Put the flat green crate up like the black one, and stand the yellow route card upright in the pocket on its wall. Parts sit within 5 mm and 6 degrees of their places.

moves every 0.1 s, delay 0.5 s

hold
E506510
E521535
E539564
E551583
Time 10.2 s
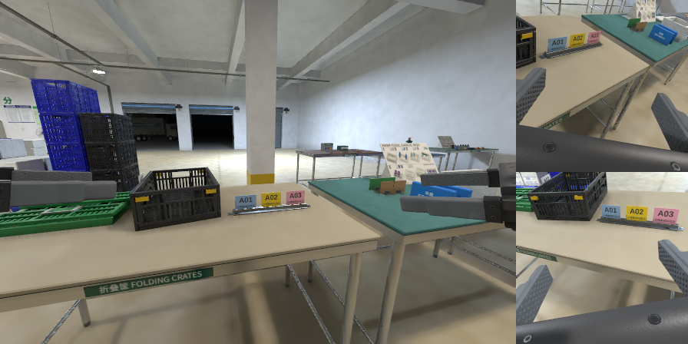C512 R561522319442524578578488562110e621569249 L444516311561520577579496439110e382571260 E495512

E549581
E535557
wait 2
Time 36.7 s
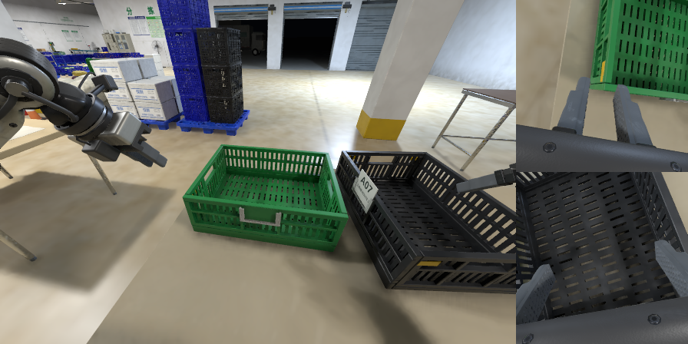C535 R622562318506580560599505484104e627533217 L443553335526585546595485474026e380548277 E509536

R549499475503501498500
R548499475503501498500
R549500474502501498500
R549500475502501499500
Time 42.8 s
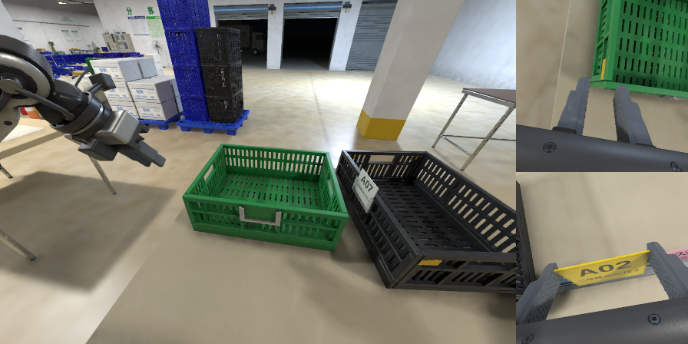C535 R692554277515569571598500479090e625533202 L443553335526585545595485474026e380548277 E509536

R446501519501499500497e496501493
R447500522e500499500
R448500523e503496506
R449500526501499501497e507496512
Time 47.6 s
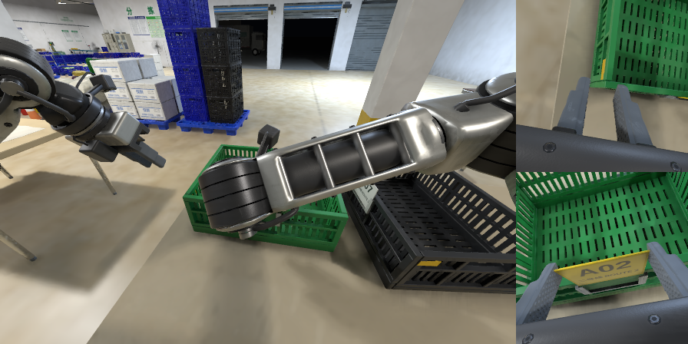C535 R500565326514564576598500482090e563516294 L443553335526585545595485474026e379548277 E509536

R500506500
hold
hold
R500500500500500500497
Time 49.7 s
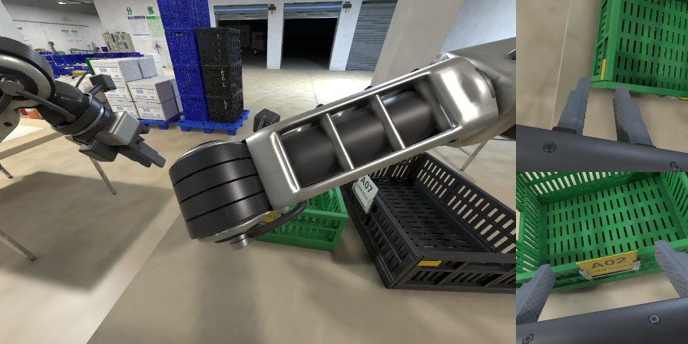C535 R499555317514564576598500482104e560505290 L443553335526585545595485474026e379548277 E509536

hold
hold
hold
hold
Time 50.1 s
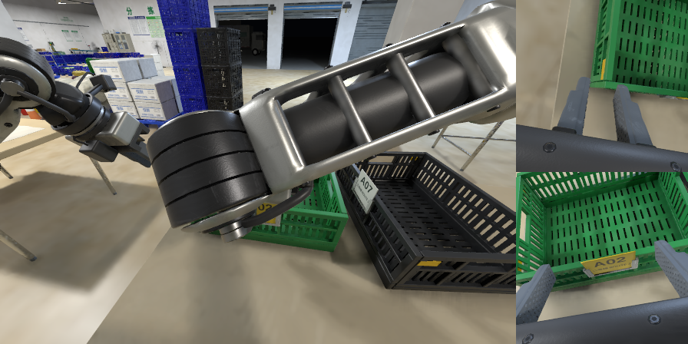C535 R498551316514564575598500482104e560499287 L443553335526585545595485474026e379548277 E509536

hold
hold
hold
hold
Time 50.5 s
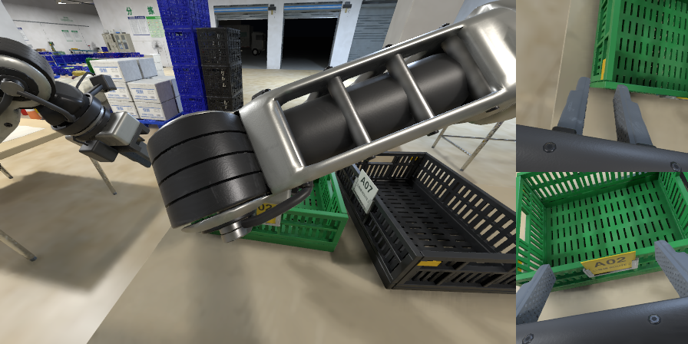C535 R498551316514564575598500482104e560499288 L443553335526585545595485474026e379548277 E509536

hold
hold
hold
hold
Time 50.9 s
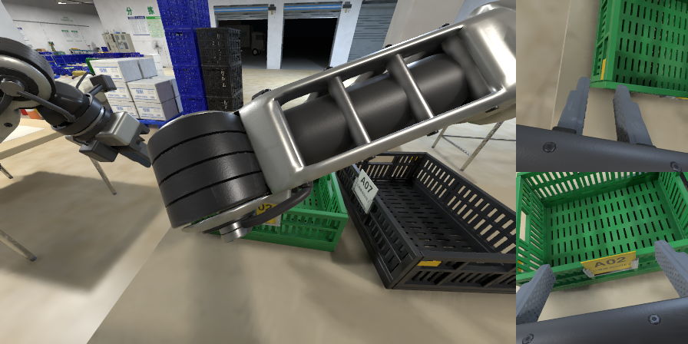C535 R498551316514564575598500482104e560499288 L443553335526585545595485474026e379548277 E509536

done
